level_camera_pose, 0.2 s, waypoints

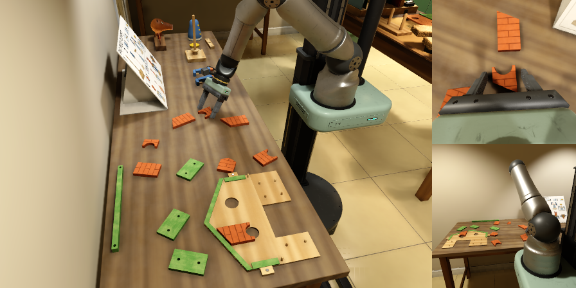R -41 673 1032, -42 85 -32, -61 0 79, 74. Base. Camera 690, 0 63 77, 100 0 0
R490668508458585468439500579074 B500500500

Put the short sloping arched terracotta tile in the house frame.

R490668508458585468439500579034
